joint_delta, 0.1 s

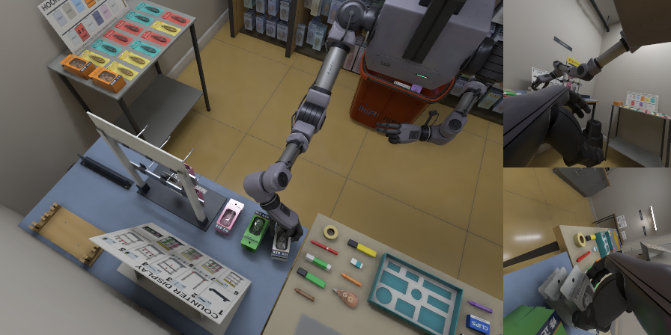R joints 49 0 57 43 -88 -110, 690 -144 65, 49 14 -86, -27 96 0, 50, tips 15 14 124, 23 79 125, 5 79 125, -12 41 57, -27 38 53. L joints -60 14 138 100 -60 -56, 80 38 53, -16 -87 -47, -76 41 -50, 63, tips 15 -8 124, 24 -86 126, 5 -86 125, -11 -40 66, -27 -38 59. Torso joints 428. Base. Camera 996 -101 1072, -43 -22 -88, -45 89 -1

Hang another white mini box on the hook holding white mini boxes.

R500501528502485528485t501514498i499492499m500492498r500501498l500501498 L500500500500500500499t500500500i500500500m500499500r500500500l500500500
